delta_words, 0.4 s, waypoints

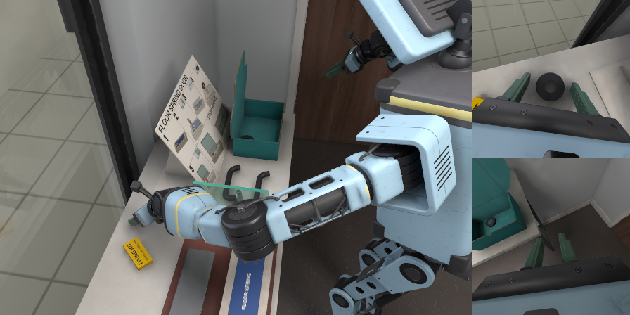R 353 796 1296, -64 71 29, 40 0 92, 30. L -276 956 763, -51 75 42, 64 0 77, 80. Base. Camera 972, 0 69 72, 100 0 0

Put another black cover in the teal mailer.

R right 0 L left 1 up 1 tipaway 0 close 37 B500500500
